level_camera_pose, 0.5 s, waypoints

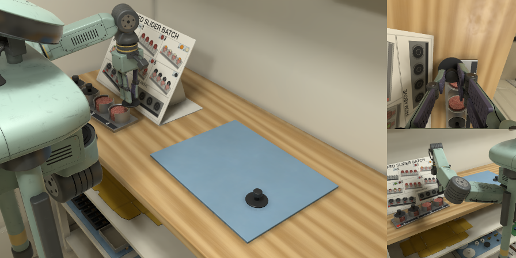R -186 647 1198, 0 100 0, -70 0 -71, 22. Base. Camera 757, 1 54 84, 100 -2 0
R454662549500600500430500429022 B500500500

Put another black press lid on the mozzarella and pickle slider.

R431664566500600500430500429018 B499500500
